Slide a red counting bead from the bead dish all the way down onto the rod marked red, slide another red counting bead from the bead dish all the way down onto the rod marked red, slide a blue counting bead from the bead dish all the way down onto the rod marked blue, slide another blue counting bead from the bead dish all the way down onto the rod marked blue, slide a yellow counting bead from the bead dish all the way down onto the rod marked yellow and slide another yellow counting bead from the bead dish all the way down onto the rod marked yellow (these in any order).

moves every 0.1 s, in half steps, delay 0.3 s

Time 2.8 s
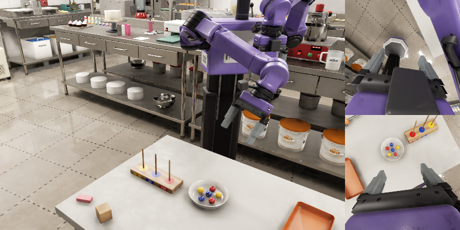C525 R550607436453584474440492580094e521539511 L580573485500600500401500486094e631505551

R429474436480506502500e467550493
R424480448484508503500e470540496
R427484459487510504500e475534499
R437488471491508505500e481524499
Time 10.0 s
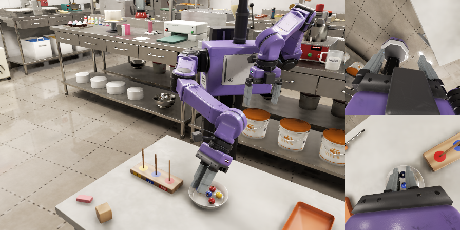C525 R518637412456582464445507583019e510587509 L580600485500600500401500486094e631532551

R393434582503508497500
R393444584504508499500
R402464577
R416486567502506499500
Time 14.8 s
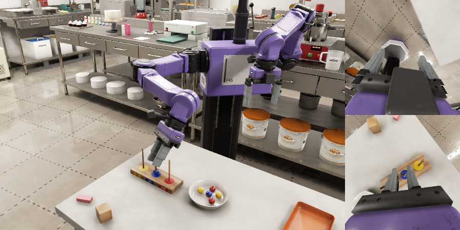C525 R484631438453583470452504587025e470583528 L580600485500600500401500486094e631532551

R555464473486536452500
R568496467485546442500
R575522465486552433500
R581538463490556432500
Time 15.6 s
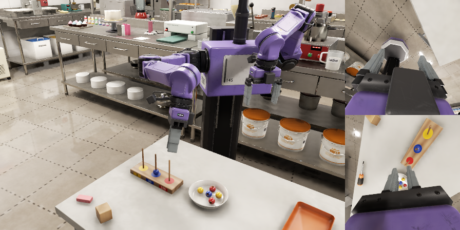C525 R501618430486595472497528596025e477577523 L580600485500600500401500486094e631533551

R575566465510554435500
R568566469512548442500
R551558476512536455500
R535546483508526471500
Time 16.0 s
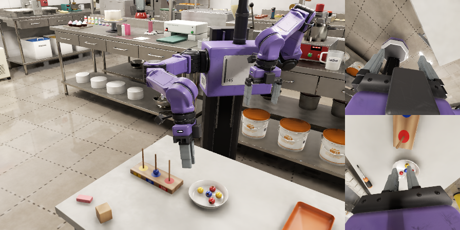C525 R514627424514595474538519590025e482582519 L580600485500600500401500486094e631533551

R518528490504514484500
hold
R502504499
hold
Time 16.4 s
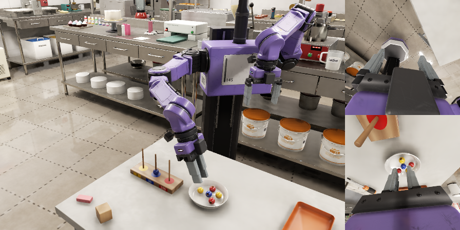C525 R523637420533591475559501580025e487588516 L580600485500600500401500486094e631532551

hold
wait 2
R498510501
R498522501502498499500
R498538501
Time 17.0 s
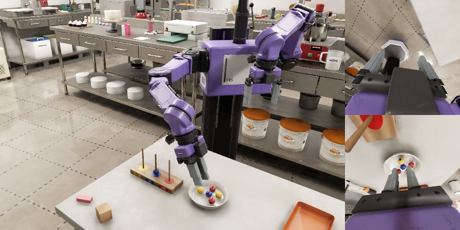C525 R523638420533591474560501580025e487589516 L580600485500600500401500486094e631532551

R500546500
R500542500
R500532500
hold
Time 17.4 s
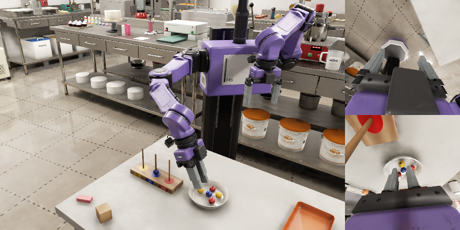C525 R523642420534591475559500581025e488590516 L580600485500600500401500486094e631532551

hold
hold
R501500502500500500488
hold
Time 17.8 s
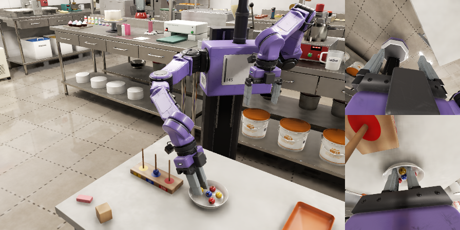C525 R523647420534591475559500581025e489592516 L580600485500600500401500486094e631532551

hold
hold
hold
hold
hold
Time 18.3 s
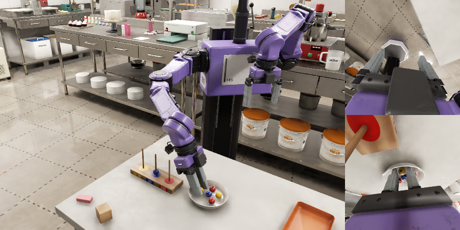C525 R523647420534591475559500581025e488592516 L580600485500600500401500486094e631532551

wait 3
R500486500
R498466501
R493432504499498504500
R483404511498494513500e483460507
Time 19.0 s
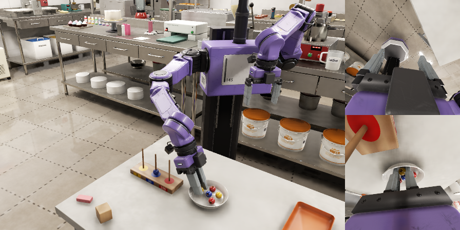C525 R523647420534591475559500581019e488592516 L580600485500600500401500486094e631532551

R458392527495484533500e470450517
R431398541493474552500e458448527
R405420553493466569500e451452533
R395444560496462578500e452460535
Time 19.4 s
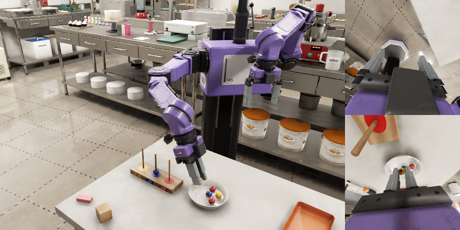C525 R521636421531592475558503582019e487588516 L580600485500600500401500486094e631532551

R390468564500460584500e453472537
R388480565505460586500e455486536
R388486565511460586500
R389490562515462585500
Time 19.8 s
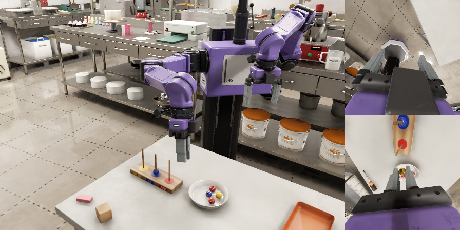C525 R507623429500596474536525590019e479580521 L580600485500600500401500486094e631533551

R393496561518466582500
R402502556520470575500
R425508543518478559500
R448512530514484542500
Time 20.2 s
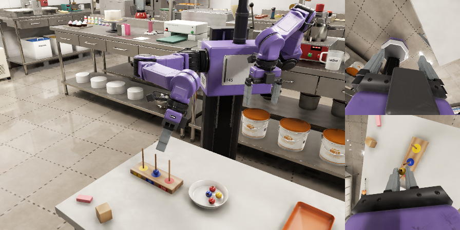C525 R488621440461588474501529596019e472578528 L580600485500600500401500486094e631532551

R474512516
hold
hold
hold
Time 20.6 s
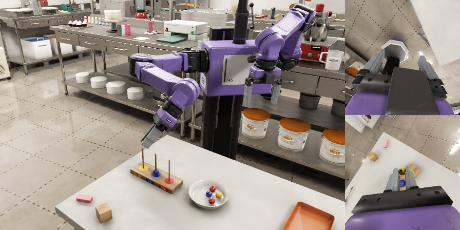C525 R476622447438574475481518597019e467579532 L580600485500600500401500486094e631532551

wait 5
R498502501502500501500
R496504501504502501500
R496506499506502500500
R498510499
